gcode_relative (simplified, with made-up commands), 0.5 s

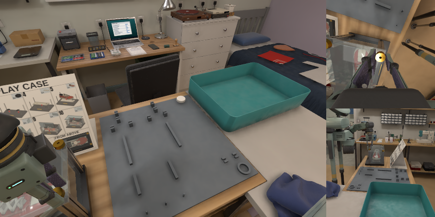R 439 95 205, 0 -1 -100, -98 -18 0, 24. Base. Head -29 41. Camera 229 -40 534, 66 -36 -66, -48 -88 0

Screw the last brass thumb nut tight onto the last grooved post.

G91 G1 X-0.5 Y1.5 Z-2.2 A0.0 B0.0 C0.0 S14.2
